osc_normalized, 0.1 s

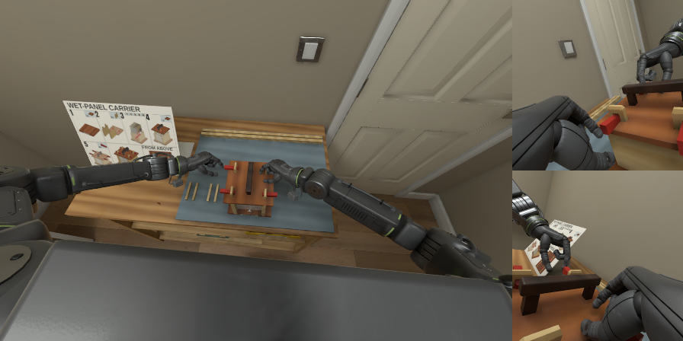R 430 5 161, 0 58 -82, 76 54 37, 9, tips 15 25 104, 13 57 106, 5 36 62, -9 34 55, -18 33 50. L 447 175 152, 1 -57 -82, -77 52 -37, 12, tips 13 -22 105, 13 -57 106, 5 -36 62, -8 -34 55, -18 -33 50. Base. Head 5 60. Camera 117 6 742, 50 4 -87, 9 -100 0

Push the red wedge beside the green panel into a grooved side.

[0.000, 0.000, 0.000, 0.000, 0.000, 0.000, 0.46, 0.000, 0.000, 0.000, 0.000, 0.000, 0.000, 0.000, 0.000, 0.000, 0.000, 0.000, 0.000, 0.000, 0.000, 0.000, 0.002, -0.027, 0.000, 0.000, 0.000, 0.000, 0.70, 0.000, 0.000, 0.000, 0.000, 0.000, 0.000, 0.000, 0.000, 0.000, 0.000, 0.000, 0.000, 0.000, 0.000, 0.000, 0.000, 0.000, 0.000, 0.000, 0.000]
